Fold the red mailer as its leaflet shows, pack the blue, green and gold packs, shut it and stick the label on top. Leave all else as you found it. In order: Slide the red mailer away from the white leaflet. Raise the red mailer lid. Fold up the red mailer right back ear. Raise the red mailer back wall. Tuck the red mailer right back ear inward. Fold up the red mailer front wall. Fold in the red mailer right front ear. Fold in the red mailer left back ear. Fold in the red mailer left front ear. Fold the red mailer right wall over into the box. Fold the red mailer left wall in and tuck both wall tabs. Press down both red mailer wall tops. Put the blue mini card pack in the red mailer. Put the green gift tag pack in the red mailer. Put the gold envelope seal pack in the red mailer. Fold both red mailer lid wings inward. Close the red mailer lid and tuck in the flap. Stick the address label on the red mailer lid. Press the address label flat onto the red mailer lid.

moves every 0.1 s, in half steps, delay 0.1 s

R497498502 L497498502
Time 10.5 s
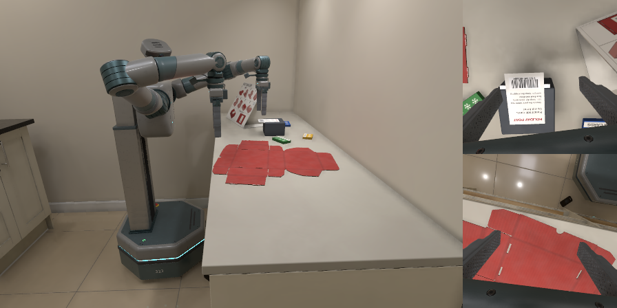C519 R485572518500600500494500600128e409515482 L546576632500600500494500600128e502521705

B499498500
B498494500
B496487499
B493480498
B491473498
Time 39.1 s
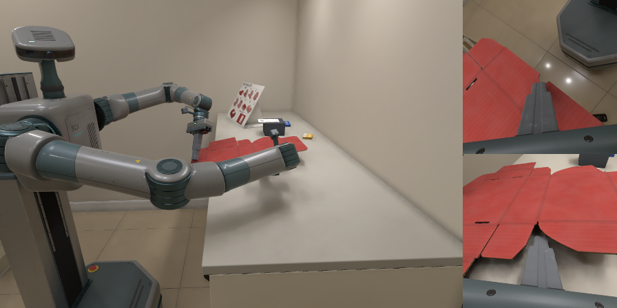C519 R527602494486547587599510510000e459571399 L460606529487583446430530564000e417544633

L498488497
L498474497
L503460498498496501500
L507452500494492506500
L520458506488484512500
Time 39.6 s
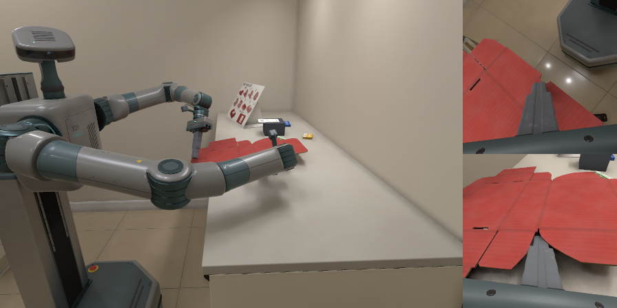C519 R527602497486545588599510510000e459571399 L460603529487583446429530564000e417543633

L532468513482478516500e490508506
L541478517478472521500e486516511
L544482518474470523500e486520511
L544482518474468523500
L545484517474468523500
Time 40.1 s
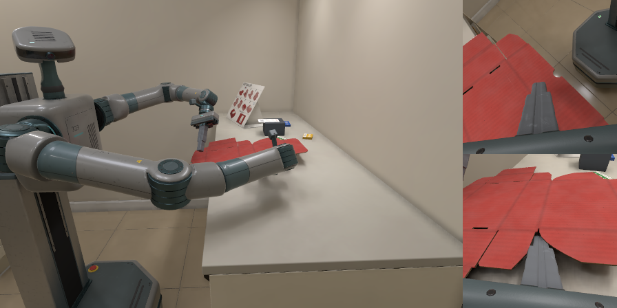C519 R527602497486545588599510510000e459571399 L466597531487575435418529550000e413545635

L545486517476468522500
L546490521476470522500
L545496524476470522500
L546502526474468523500
L546506526474468523500
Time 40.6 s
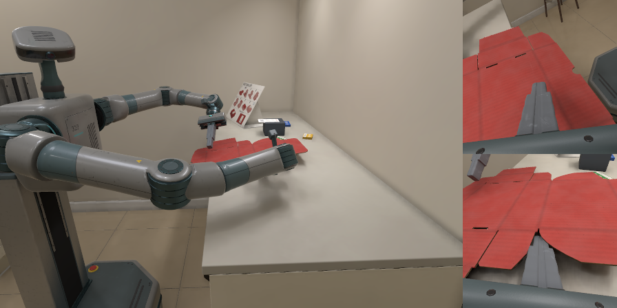C519 R527602497486545588599510510000e459571399 L477594536493558419404519522000e410550637

L549506526474468523500
L549504526476470522500
L546506526478470521500
L531520516483478515500
L515538509e507518496
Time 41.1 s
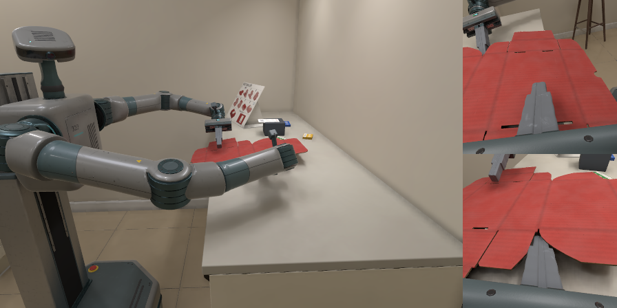C519 R527602497486545588599510510000e459571399 L487595542503542409400505500000e408557639

L503552501
L499554498
L496544498
hold
hold
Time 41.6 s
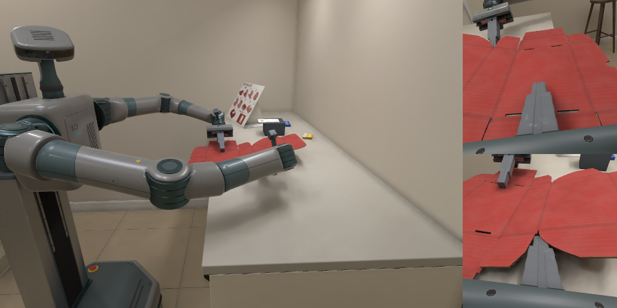C519 R526602496486546588599510510000e459571399 L490601544508535407400501492000e408560638

hold
hold
hold
hold
R494486501
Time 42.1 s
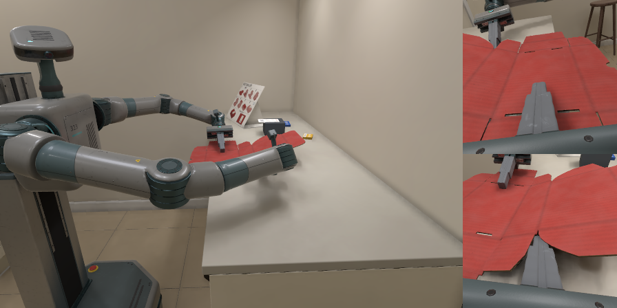C519 R526602496486546588599510511000e459571400 L490601544508533406400501492000e408561638

R486476504502500503500
R478468506501494509500
R471466511500486516500
R459466513499476522500
R446466519497472525500
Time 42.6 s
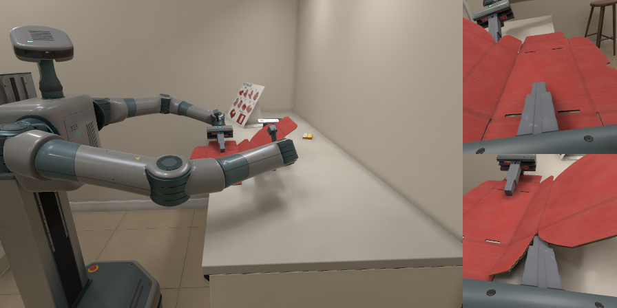C519 R524598496482545588598514513000e460569400 L490601543508533406400501492000e408561638

R439464530493476519500
R441466541487484510500
R447472551483492499500
R451480558480496494500
R453494561476500487500
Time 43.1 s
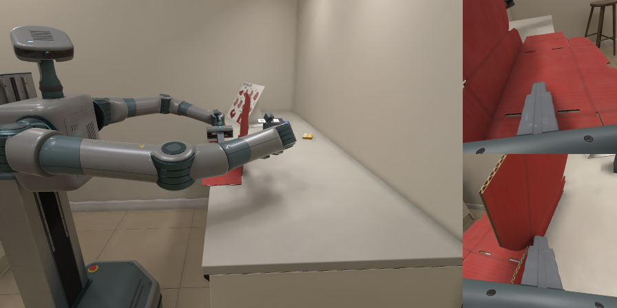C519 R512590503466549580594525525000e462563407 L490601543508533406400501492000e408561638

R452508560472504482500
R449524547469508479500
R451532530469512477500
R464528515478510483500
hold
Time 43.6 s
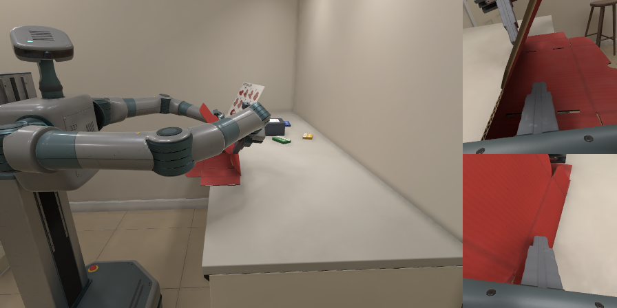C519 R502592513478570568598516515000e462552404 L490601544508533406400501492000e408561638

hold
hold
hold
R514498484512496512500
R531492467523492519500
R544496445533492524500
